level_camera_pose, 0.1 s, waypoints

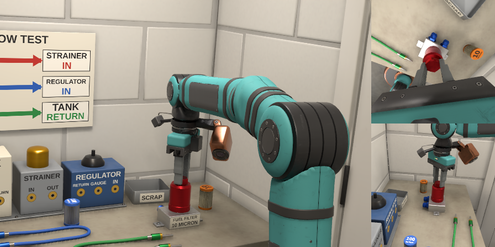R 20 456 1390, 1 100 0, 36 0 93, 31. Camera 580, 2 22 98, 100 -7 0
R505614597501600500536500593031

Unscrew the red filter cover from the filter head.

R505614597501600500481500598015
